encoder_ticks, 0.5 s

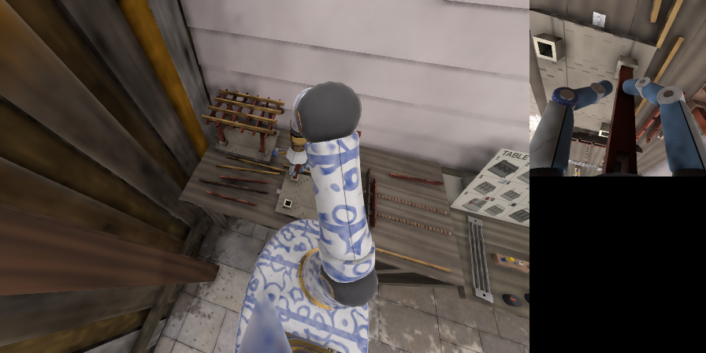R joints -40 38 -20 109 13 42 30, 445 159 133, -7 -10 -99, 96 -27 -4, 20, tips 0 -16 147, 15 7 145, -16 13 148. Torso joints 577. Base. Camera 3 170 824, 47 14 -87, 29 -96 0
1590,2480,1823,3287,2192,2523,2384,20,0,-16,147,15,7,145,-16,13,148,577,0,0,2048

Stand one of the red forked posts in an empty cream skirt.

1591,2481,1824,3287,2193,2522,2384,25,0,-19,147,18,8,145,-19,15,148,577,0,0,2048
